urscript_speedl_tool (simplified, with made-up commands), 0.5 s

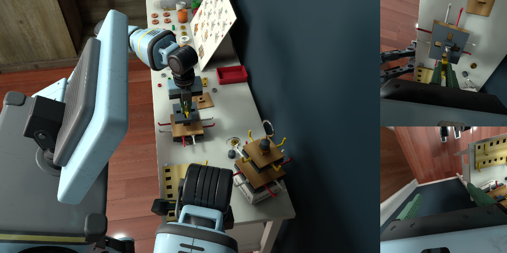R 13 655 266, 0 100 0, -13 0 99, 110. L -42 812 803, 0 100 0, 99 0 16, 11. Base. Camera 1837, -3 75 66, 100 3 0

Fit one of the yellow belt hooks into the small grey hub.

right: speedl(in_tool([0.000, 0.000, 0.000, 0.00, 0.00, 0.00]), a=5)
right: rq_move(0)
left: speedl(in_tool([0.007, 0.000, 0.025, 0.00, 0.00, 0.04]), a=5)
left: rq_move(255)
set_base([0.000, 0.000, 0.000])
